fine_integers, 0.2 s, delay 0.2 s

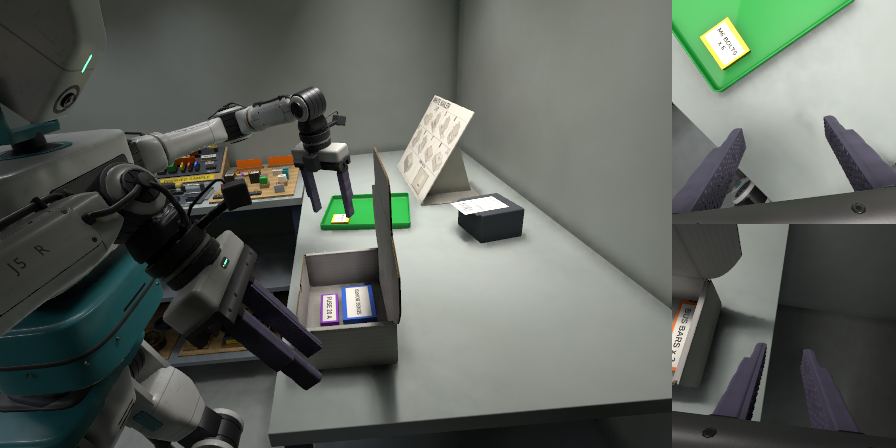R 452 -220 140, 57 0 -82, 0 -100 0, 39. L 485 317 106, 11 13 -99, 82 -57 1, 86. Base. Camera 509 -562 467, -2 91 -42, 100 -2 -10
45201,-21957,14041,29939,19,9441,3855,48520,31668,10579,-27215,-14174,-2373,8648,0,0,0

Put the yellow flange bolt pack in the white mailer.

45207,-21962,14038,29931,14,9433,3855,49745,42562,8864,-23932,-18238,-2511,8348,2,1,0
